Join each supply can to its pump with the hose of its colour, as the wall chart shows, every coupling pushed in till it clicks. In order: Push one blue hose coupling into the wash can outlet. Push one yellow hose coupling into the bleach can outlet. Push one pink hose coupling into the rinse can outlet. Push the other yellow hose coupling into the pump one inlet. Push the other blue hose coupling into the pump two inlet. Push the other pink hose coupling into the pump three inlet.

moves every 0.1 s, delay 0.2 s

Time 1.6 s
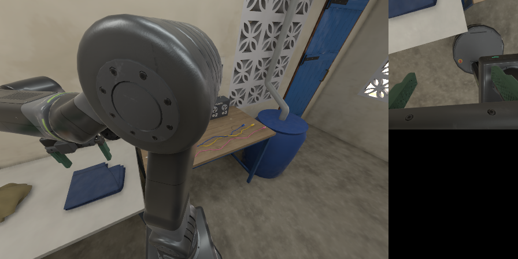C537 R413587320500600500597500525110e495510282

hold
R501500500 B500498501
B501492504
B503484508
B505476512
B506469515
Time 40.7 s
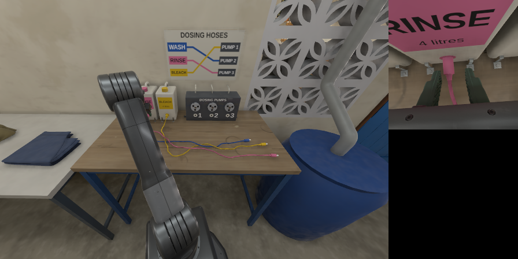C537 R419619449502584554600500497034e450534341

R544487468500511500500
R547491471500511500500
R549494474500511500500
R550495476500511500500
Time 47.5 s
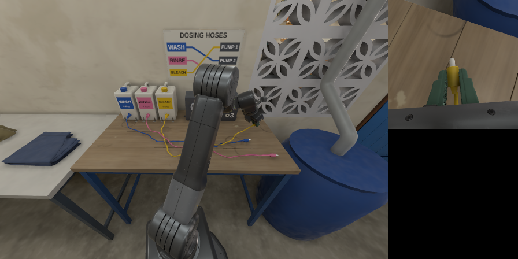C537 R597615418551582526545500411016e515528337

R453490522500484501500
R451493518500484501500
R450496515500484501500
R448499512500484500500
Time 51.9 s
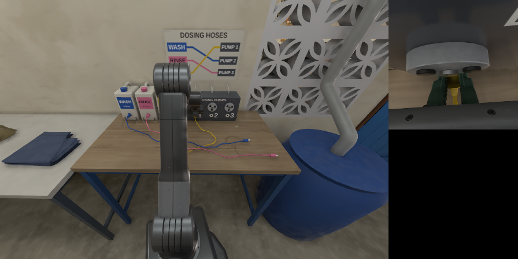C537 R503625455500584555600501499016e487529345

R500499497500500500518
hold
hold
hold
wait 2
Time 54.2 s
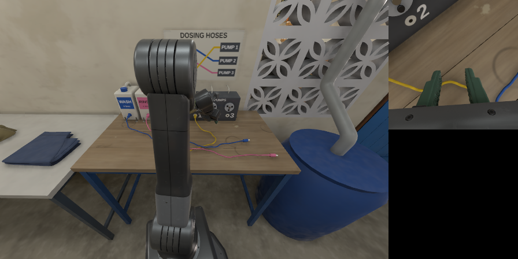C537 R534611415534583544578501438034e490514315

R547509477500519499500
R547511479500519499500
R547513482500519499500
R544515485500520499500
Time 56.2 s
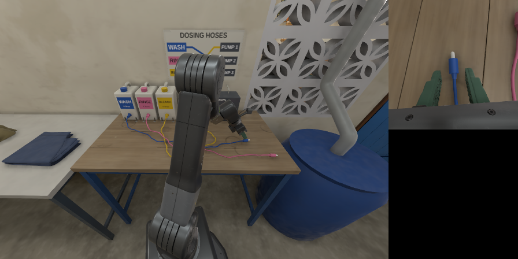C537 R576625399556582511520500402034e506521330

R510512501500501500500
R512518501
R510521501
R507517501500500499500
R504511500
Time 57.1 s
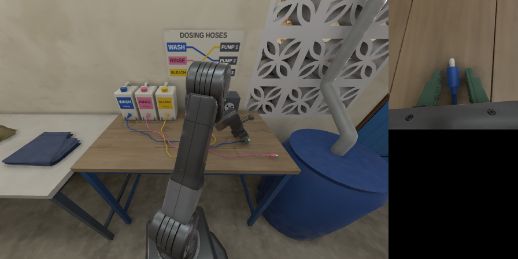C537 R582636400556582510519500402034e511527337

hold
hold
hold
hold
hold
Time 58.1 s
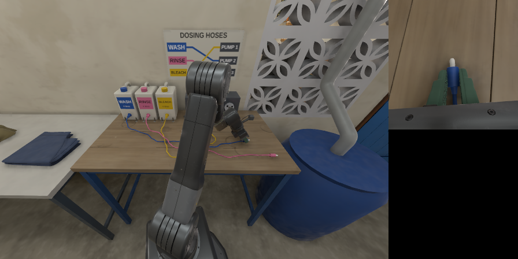C537 R582635400556582510519499402017e511527337

R488472505500485500500
R479470508501482500500
R473473512500481500500
R468479514500481500500
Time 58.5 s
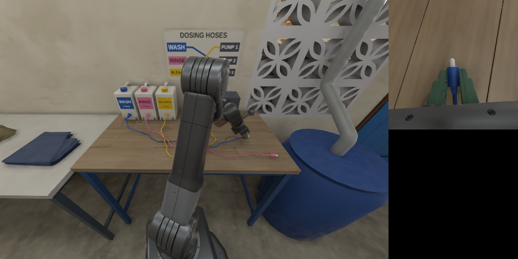C537 R579627401555582517531499405017e508522331

R465485516500481501500
R464490517500481501500
R464493518500481500500
R463497518500481500500
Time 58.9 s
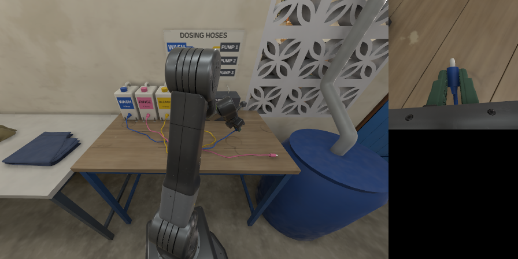C537 R566618407547582533557500418017e501518323

R463500520500481501500
R466504522500481501500
R468506524500481500500
R470509526500481500500
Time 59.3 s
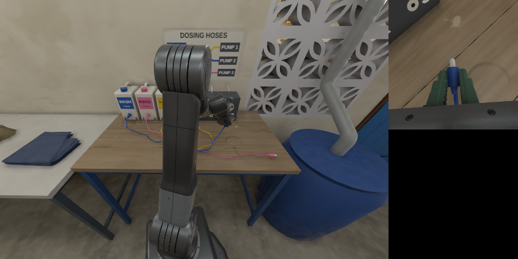C537 R550616416535582544579500438017e497517321

R474511528500481500500
R480512531500481501500
R486511532501481501500
R491509528501481500500
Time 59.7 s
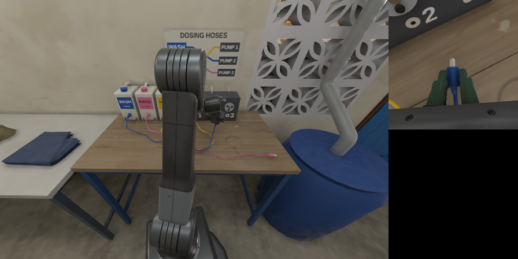C537 R537620428521582552593499463017e495519327

R496506523500482500500
R499502515500486500500
R500500508500491500500
R499498503
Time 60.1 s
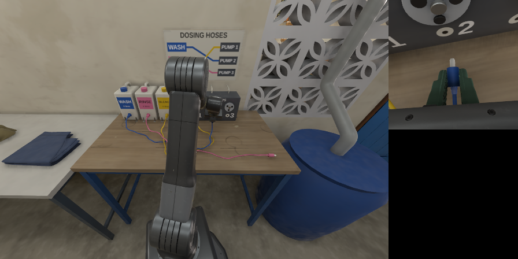C537 R533625441505582557600500491017e498524337

R499499500500499500500
hold
hold
hold
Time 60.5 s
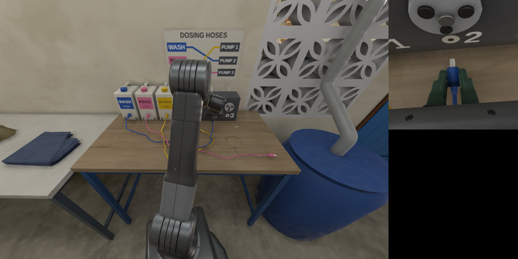C537 R533625443500582557600500499017e500526339

hold
R500499498
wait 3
R500498504
R500498510
R499499513
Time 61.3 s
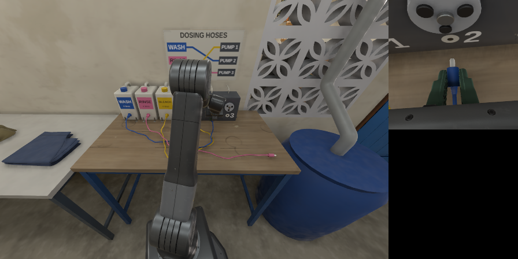C537 R533625443500582557600500499017e500526339

R499499514
R499498513
R499499511
R499499510
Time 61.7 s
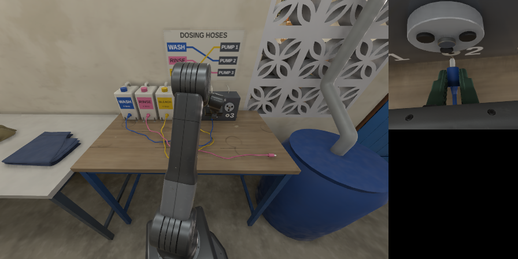C537 R533625450500582557600500499017e500528343

R499499510
R500499512
R500499512
R500499511
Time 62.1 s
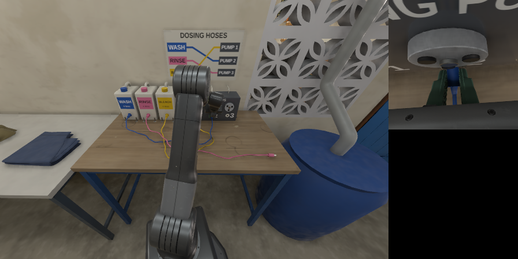C537 R533625454500583556600500499017e501530346

hold
hold
R500499502
R500499498
R500498497
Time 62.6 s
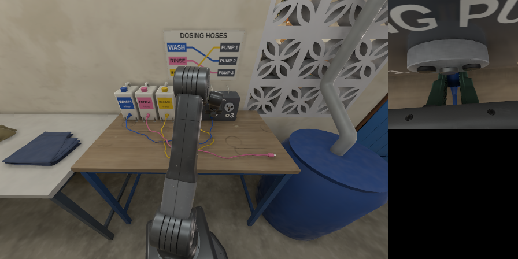C537 R533625455500583555600500499017e501531348

hold
hold
R499498497500499500517
hold
hold
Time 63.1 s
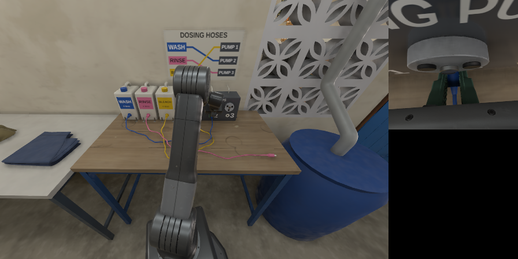C537 R533625454500582557600500499017e501531346

hold
R500498498
hold
hold
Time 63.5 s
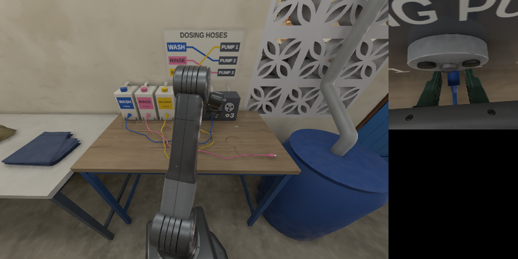C537 R533625454500582557600500500034e501530346

hold
R499494495
R500489489501502500500
R502482478501507500500
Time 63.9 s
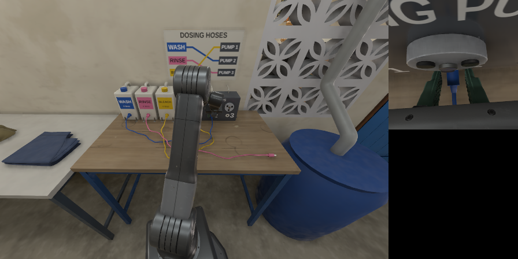C537 R533625454500583556600500500034e501531346

R506477470500511500500
R510476463500515499500
R516480459500518499500
R520485458500519500500
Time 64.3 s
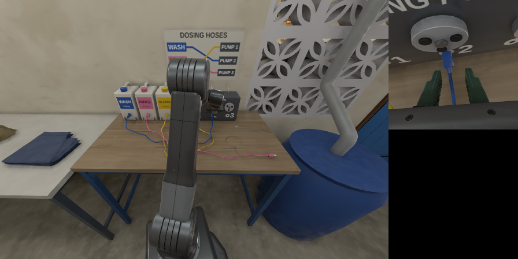C537 R536617444507582557599500487034e499525337

R524489458500519500500
R526493459500519500500
R528496460500519500500
R529498461500519500500
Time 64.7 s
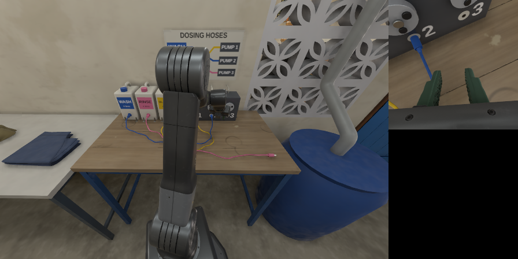C537 R545611426523582553592500460034e497518324

R530499461499519500500
R531501462499519500500
R532502463500518499500
R533504464500518499500
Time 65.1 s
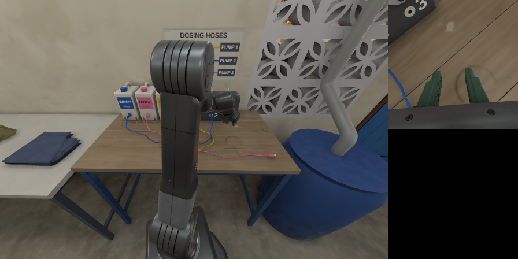C537 R558610409536582543576500435034e497515315

R533505464500519500500
R534506465500519500500
R534506466500519499500
R534508467499519499500
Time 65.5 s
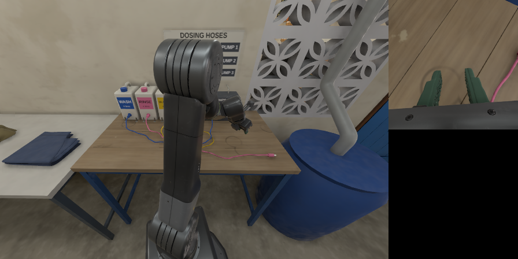C537 R573612393547582532555501417034e500514312

R535510468499519500500
R535512469500519500500
R533512472500519499500
R527513478500518499500
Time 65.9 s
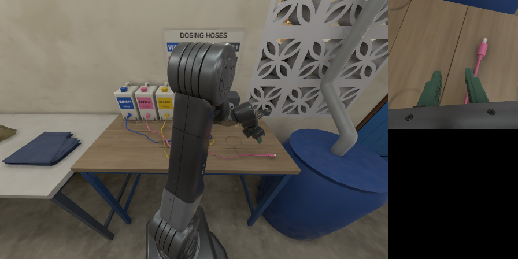C537 R589617379554582516529500404034e506515314

R520513484500517499500
R513511491500514499500
R507507496500509500500
R502503499500504500500
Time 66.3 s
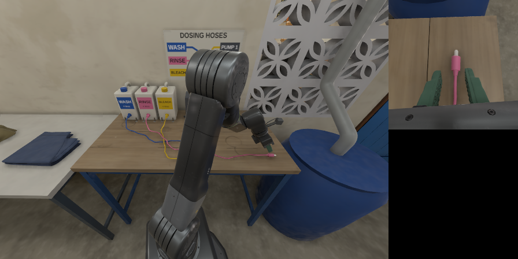C537 R600623370557582502503500400034e513519318

hold
hold
hold
hold
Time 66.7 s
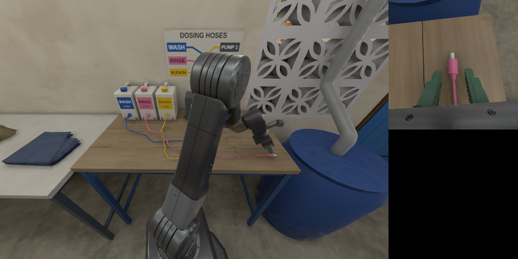C537 R601624370557582498497500400034e515520321

hold
R499500500
hold
hold
R499499500
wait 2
R504506499500501500500
R510514499499502500500
R512520500499502500500
R511521500500502500500
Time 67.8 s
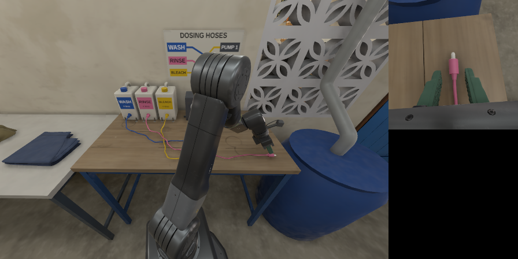C537 R602625370557582498496500400034e516521322

R508517499
R504511499
R501505499
hold
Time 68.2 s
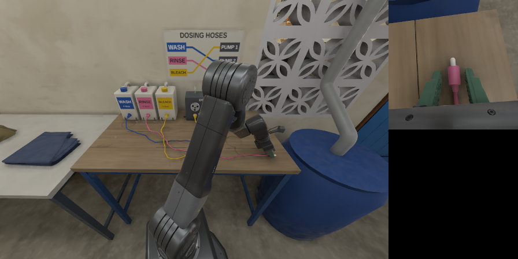C537 R607634370557582496494499400034e523525327

R499499499
R499499499500500499466
hold
hold
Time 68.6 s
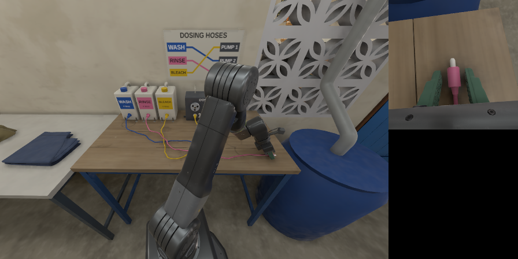C537 R607636370557582496494499400034e523526328

hold
hold
hold
hold
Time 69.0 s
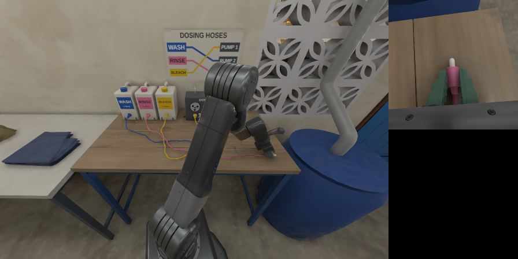C537 R607636370558582496494499400017e523526328

hold
R499494500500499500500
R498487501500497500500
R494478504501492500500
R489472509500486500500
R482472515500483500500
